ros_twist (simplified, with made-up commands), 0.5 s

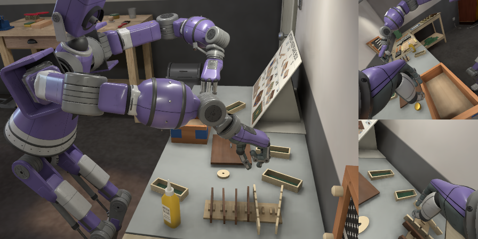R 692 -252 965, 8 3 -100, 95 29 9, 5, tips 15 32 124, 15 61 126, 6 44 75, -10 40 66. L 513 98 1000, -8 -4 -100, -1 100 -4, 22, tips 15 -29 124, 24 -65 125, 6 -66 125, -10 -40 66. Base. Camera 688 -1031 1507, -22 86 -46, 98 21 -6

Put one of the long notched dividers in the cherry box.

right_twist: {linear: {x: 0.097, y: -0.097, z: -0.021}, angular: {x: 0.00, y: -0.05, z: -0.71}}
right_gripper: {position: 0.005}
right_thumb: {thumb_x: 0.000, thumb_y: 0.000, thumb_z: 0.000}
right_index: {index_x: 0.000, index_y: 0.000, index_z: 0.000}
right_middle: {middle_x: 0.000, middle_y: 0.000, middle_z: 0.000}
right_ring: {ring_x: 0.000, ring_y: 0.000, ring_z: 0.000}
left_twist: {linear: {x: 0.000, y: 0.000, z: 0.000}, angular: {x: 0.00, y: 0.00, z: 0.00}}
left_gripper: {position: 0.022}
left_thumb: {thumb_x: 0.000, thumb_y: 0.000, thumb_z: 0.000}
left_index: {index_x: 0.000, index_y: 0.000, index_z: 0.000}
left_middle: {middle_x: 0.000, middle_y: 0.000, middle_z: 0.000}
left_ring: {ring_x: 0.000, ring_y: 0.000, ring_z: 0.000}
cmd_vel: {linear: {x: 0.000, y: 0.000}, angular: {z: 0.000}}
